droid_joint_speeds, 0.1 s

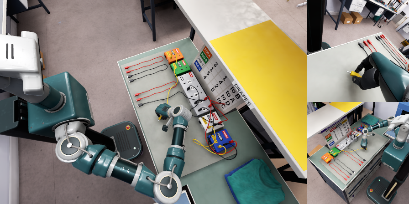R joints 78 46 -99 99 117 -65 -74, 421 -80 865, -9 -5 -100, -46 89 0, 0, tips 15 37 124, 16 59 125, 7 45 63, -10 43 56, -22 42 51. Torso joints 704. Base. Camera 330 -315 1723, 9 37 -92, 93 -36 -5

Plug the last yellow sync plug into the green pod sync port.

[-0.02, 0.17, -0.10, 0.41, -0.42, 0.72, 1.16, 1.00, 0.000, 0.000, 0.000, 0.000, 0.000, 0.000, 0.000, 0.000, 0.000, 0.000, 0.000, 0.000, 0.000, 0.000, 0.000, 0.000, 0.000, 0.000, 0.00]
